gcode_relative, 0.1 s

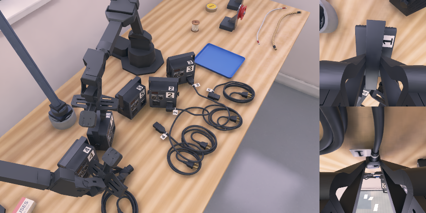R 355 -60 21, 9 73 -68, -99 13 0, 26. L 198 17 129, -5 -3 -100, 88 48 -6, 18. Camera 700 -362 928, -34 53 -78, 84 54 0

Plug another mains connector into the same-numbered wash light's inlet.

T1 G91 G1 X0.0 Y0.0 Z0.0 A0.0 B0.0 C0.0 S15.6
T2 G91 G1 X0.0 Y0.0 Z0.0 A0.0 B0.0 C0.0 S7.9
